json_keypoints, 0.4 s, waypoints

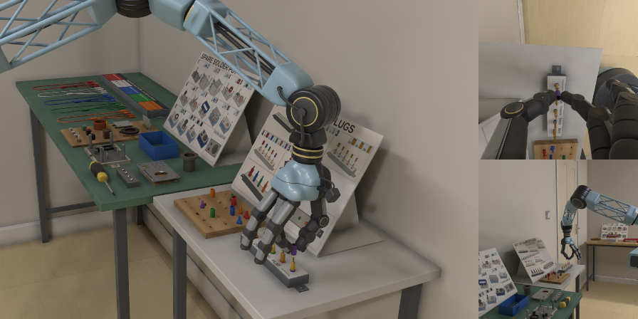R 785 -198 88, -7 -2 -100, -98 -20 8, 6, tips 0 -16 176, 30 95 176, 0 14 178, -30 94 176. Camera 367 -1213 676, 26 90 -36, 96 -27 3
{"arm": {"points": [794.0, -194.8, 207.8, 797.8, -195.1, 87.2, 772.3, -200.3, 89.2], "thumb": [0.0, -15.7, 175.5], "index": [30.3, 95.1, 176.0], "middle": [0.0, 13.6, 178.1], "ring": [-30.3, 94.1, 176.0]}}

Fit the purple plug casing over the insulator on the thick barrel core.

{"arm": {"points": [793.5, -197.3, 199.5, 794.9, -196.9, 79.1, 775.4, -200.9, 80.5], "thumb": [0.0, -7.5, 172.0], "index": [30.3, 96.0, 175.9], "middle": [0.0, 0.5, 172.2], "ring": [-30.3, 94.1, 175.9]}}
